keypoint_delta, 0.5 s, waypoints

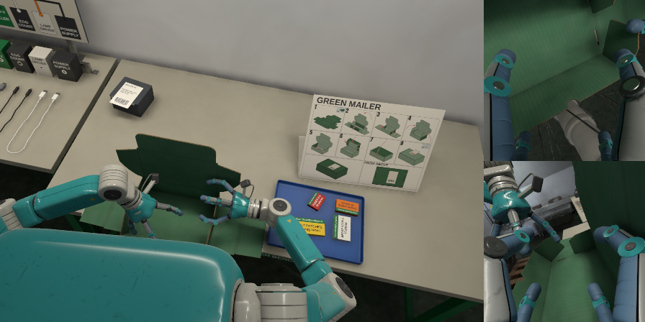R -42 999 552, -98 0 18, 8 91 41, 89, tips 0 -51 123, 50 0 123, 0 51 124, -51 0 123. L -180 1012 481, 38 92 -4, 90 -36 26, 126, tips 0 73 123, 73 0 123, 0 -73 123, -72 0 123. Base. Camera 1983, 5 82 57, 100 -6 0

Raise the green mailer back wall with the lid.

R501507498499488499500510504t500500500i501500500m500511498r500500500 L492505464532439439565501509t500500500i499500500m500500500r500500500
